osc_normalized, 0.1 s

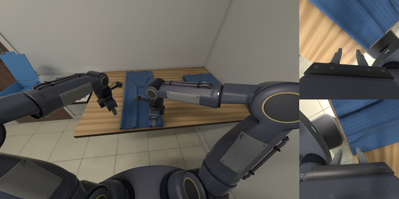R 360 -69 79, 0 0 -100, 96 -29 0, 45. L 439 166 99, 9 -1 -100, -82 -57 -6, 45. Base. Head -6 45. Camera 53 -8 556, 70 -8 -71, -11 -99 0

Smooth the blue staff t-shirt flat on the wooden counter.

[0.020, -0.016, -0.017, 0.000, -0.002, 0.047, 0.19, -0.031, -0.046, -0.026, -0.003, 0.026, -0.088, 0.18, 0.000, 0.000, 0.000, 0.000, 0.000]
